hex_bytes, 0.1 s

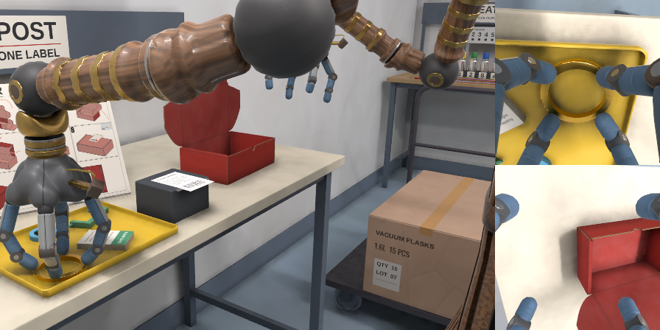R 152 205 1433, -18 94 -29, -96 -24 -17, 159, tips 0 -89 179, 89 0 179, 0 89 179, -89 0 179. L -314 387 740, 0 100 0, 22 0 -98, 64, tips 0 40 177, 44 1 178, 0 -44 178, -43 1 178. Base. Camera 1264, 0 29 96, 100 0 0

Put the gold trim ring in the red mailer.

8008008008008008002F8800800800800800800800800800800800800800800800800800800BFE8007F27F4800800800800800800800800800800800800
